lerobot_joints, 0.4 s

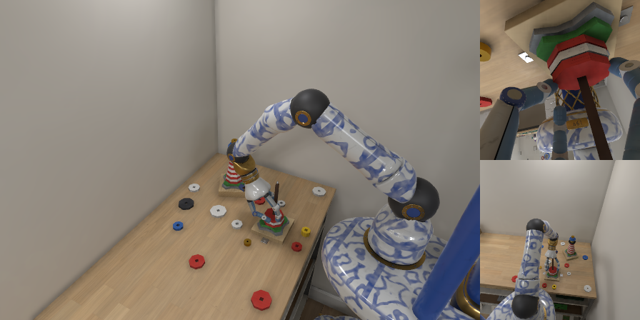R joints -17 51 -13 91 10 72 131, 429 57 79, -55 -7 -83, -52 -75 41, 59, tips 0 -12 148, 58 35 147, -29 17 147. Torso joints 573. Base. Camera 2 738 843, 53 -64 -56, -76 -65 2
{"j1.pos": -17.2, "j2.pos": 51.1, "j3.pos": -12.6, "j4.pos": 91.4, "j5.pos": 9.6, "j6.pos": 72.4, "j7.pos": 130.6, "grip.pos": 42, "thumb_x.pos": 0.0, "thumb_y.pos": -11.7, "thumb_z.pos": 147.8, "index_x.pos": 58.3, "index_y.pos": 34.7, "index_z.pos": 146.8, "middle_x.pos": -29.1, "middle_y.pos": 16.6, "middle_z.pos": 146.6, "t1.pos": 572.8, "forward.pos": 0.0, "left.pos": 0.0, "turn_left.pos": 0.0}

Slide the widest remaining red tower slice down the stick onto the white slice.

{"j1.pos": -17.2, "j2.pos": 51.1, "j3.pos": -12.5, "j4.pos": 91.3, "j5.pos": 9.4, "j6.pos": 72.4, "j7.pos": 130.4, "grip.pos": 30, "thumb_x.pos": 0.0, "thumb_y.pos": 2.5, "thumb_z.pos": 142.0, "index_x.pos": 55.2, "index_y.pos": 33.0, "index_z.pos": 149.4, "middle_x.pos": -29.1, "middle_y.pos": 16.6, "middle_z.pos": 146.6, "t1.pos": 572.8, "forward.pos": 0.0, "left.pos": 0.0, "turn_left.pos": 0.0}
